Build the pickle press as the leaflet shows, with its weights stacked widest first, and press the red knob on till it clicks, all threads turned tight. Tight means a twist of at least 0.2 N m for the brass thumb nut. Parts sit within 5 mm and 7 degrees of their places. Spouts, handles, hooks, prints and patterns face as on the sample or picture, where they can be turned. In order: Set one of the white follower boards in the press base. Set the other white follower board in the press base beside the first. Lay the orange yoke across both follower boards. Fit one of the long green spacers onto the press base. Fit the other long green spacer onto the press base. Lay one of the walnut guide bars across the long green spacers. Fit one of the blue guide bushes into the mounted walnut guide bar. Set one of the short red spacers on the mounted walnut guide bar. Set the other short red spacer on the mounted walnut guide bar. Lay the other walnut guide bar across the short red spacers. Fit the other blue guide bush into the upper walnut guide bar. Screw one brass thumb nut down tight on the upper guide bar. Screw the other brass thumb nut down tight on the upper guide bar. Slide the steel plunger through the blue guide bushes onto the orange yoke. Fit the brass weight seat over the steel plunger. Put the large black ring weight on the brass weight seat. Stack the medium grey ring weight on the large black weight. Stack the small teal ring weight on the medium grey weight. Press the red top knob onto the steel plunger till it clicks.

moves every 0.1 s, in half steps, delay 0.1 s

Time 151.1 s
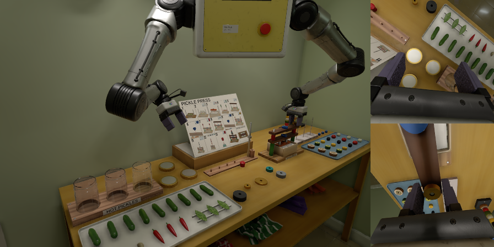C518 R661607578500600500427500569036e680514514 L491581491552579468450498414094e454539425

R500500500500392500500
R500498500500392500500
R499500498500394500500
R500500500500394500500
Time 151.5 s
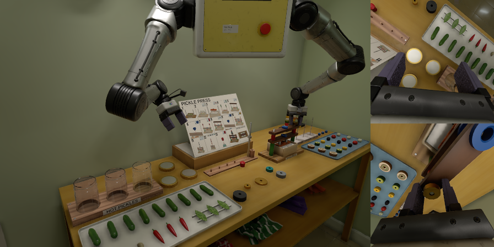C518 R661607578500600500400500494036e680511516 L491581491552579468450498414094e454539425

R500500500500392500500
R500500500500392500500
R500500500499394498500
R501500502499394498500
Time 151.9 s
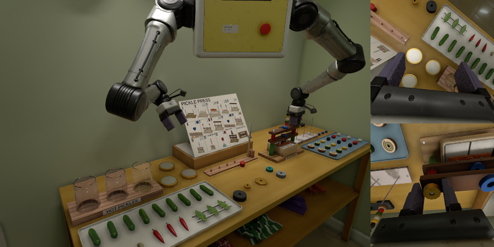C518 R661607578500600500436500424036e680510517 L491581491552579468450498414094e454539425

R500500500500392500500e501488512
R500500500500394500500
R500498500500394500500
R500500500500394500500
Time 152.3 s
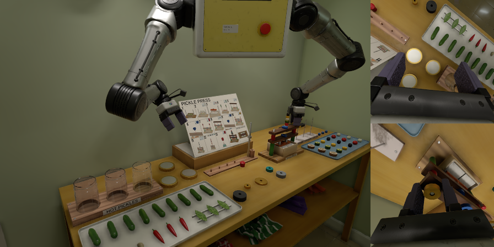C518 R662607578500600500511500401036e681508519 L491581491552579468450498414094e454539425

R500500500500392500500
R500500500500392500500
R500500500500394500500
R500500500500394500500
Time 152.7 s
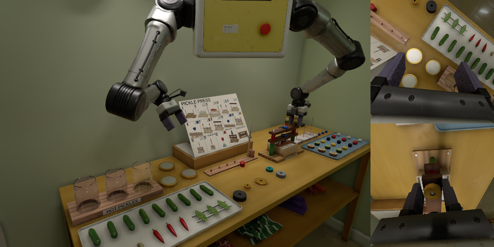C518 R661607578500600500580500440036e681507520 L491581491552579468450498414094e454539425

R500500500500394500500
R500500500500402500500
R500500500500416500500e500492508
R500500500500450500500
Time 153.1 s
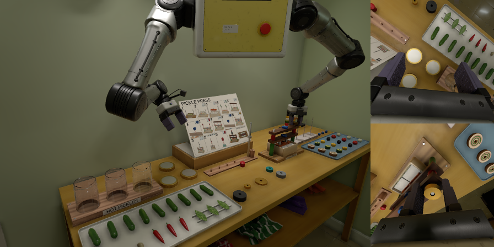C518 R661607578500600500599500512036e681506521 L491581491552579468450498414094e454539425

hold
hold
R500500500500500500463
R500500500
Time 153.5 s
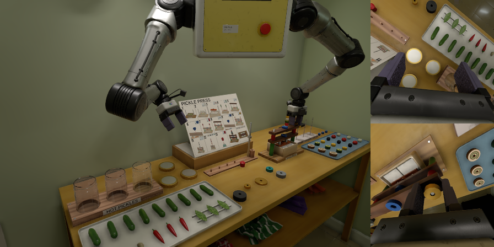C518 R661607578500600500597500526036e681505521 L491581491552579468450498414094e454539425

hold
hold
hold
hold
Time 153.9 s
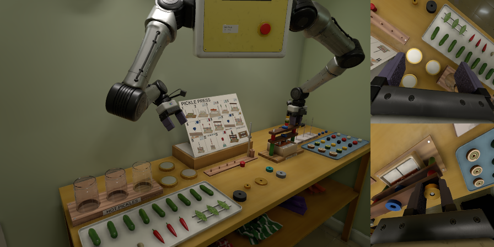C518 R662607578500600500597500526027e681505521 L491581491552579468450498414094e454539425

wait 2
R500500500500536500500
R500500500500574500500
R500500500500592500500
R500500500500600500500
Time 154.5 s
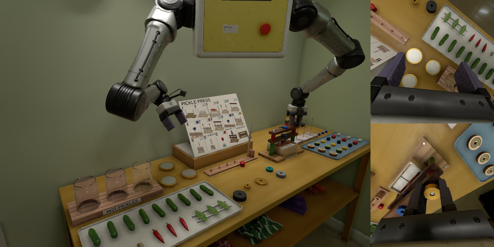C518 R662607578500600500598500481027e681506520 L491581491552579468450498414094e454539425

R500500500500606500500
R498500501500608500500
R498500501500606500500e499502498
R498500501500606500500
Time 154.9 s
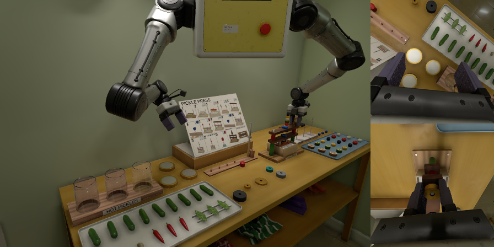C518 R662607578500600500554500416027e681508519 L491581491552579468450498414094e454539425

R498500501500606500500
R498500501500606500500
R498500501500606500500
R498500501500606500500
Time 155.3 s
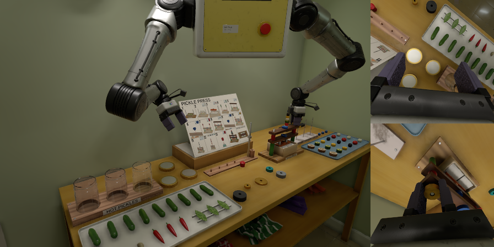C518 R662607578500600500487500401027e681509518 L491581491552579468450498414094e454539425

R498500501500606500500
R498500501500606500500e499504498
R498500501500606500500
R499500502500606500500
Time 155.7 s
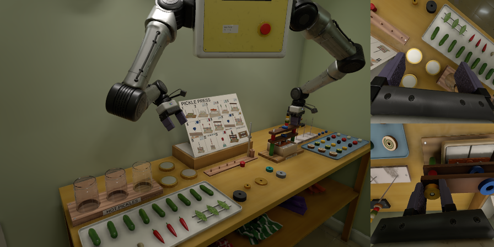C518 R662607578500600500414500449027e680511517 L491581491552579468450498414094e454540425

R499500502500606500500
R499500502500608500500
R499500502500608500500
R499500502500606500500
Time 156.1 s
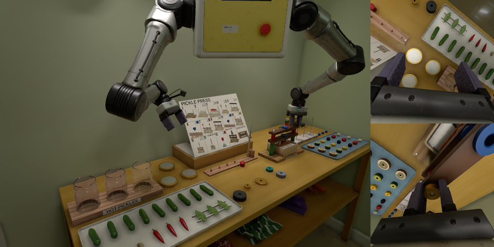C518 R662607578500600500404500528027e680513515 L491581491552579468450498414094e454540425

R499500502500606500500e497506497
R501500502500606500500
R501500502500606500500
R501500502500606500500
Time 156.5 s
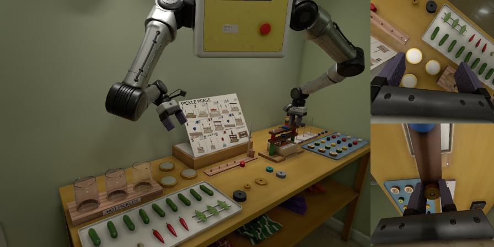C518 R661607578500600500453500588027e679515513 L491581491552579468450498414094e454539425

R501500502500598500500
R501500502500582500510
R501500502500550500500
hold
